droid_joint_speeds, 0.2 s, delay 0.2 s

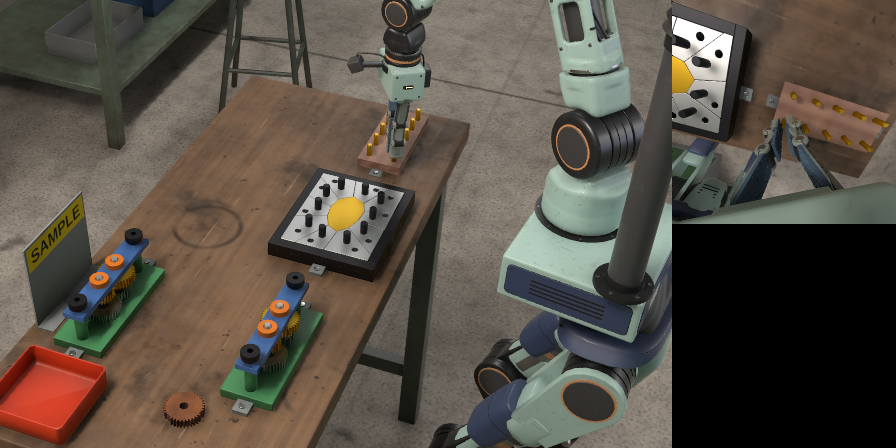R joints 29 21 16 122 -9 38 -48, 414 -103 52, 0 0 -100, 66 -75 0, 9. Torso joints 346. Base. Camera -248 1374 1126, 37 -70 -62, -87 -49 3

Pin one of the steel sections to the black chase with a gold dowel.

[0.00, -0.33, 0.08, -0.01, 0.15, 0.33, -0.03, 1.00, 0.000, 0.000, 0.000, 0.00]
